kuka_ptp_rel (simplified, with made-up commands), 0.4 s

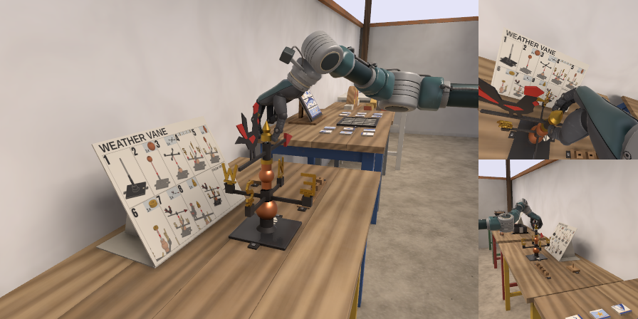R joints 91 15 -69 68 47 -90 77, 720 -9 258, 11 17 -98, 89 -46 2, 26, tips 16 24 124, 24 65 126, 6 66 125, -10 43 56, -22 42 51. Torso joints 609. Base. Camera 571 778 429, 26 -92 -28, -96 -26 -2

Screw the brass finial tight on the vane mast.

PTP_REL {A1 -2.06, A2 2.85, A3 6.77, A4 -9.63, A5 23.92, A6 13.96, A7 -54.07}
GRIP(38.1)
SET_thumb({thumb_x -0.1, thumb_y -1.9, thumb_z -0.1})
SET_index({index_x -1.1, index_y 8.1, index_z -0.9})
SET_middle({middle_x 0.0, middle_y 5.5, middle_z 0.0})
SET_ring({ring_x 0.1, ring_y -2.2, ring_z 6.0})
SET_little({little_x 0.6, little_y -1.9, little_z 5.2})
SET_base({forward -0.1, left 0.0, turn_left 0.06})
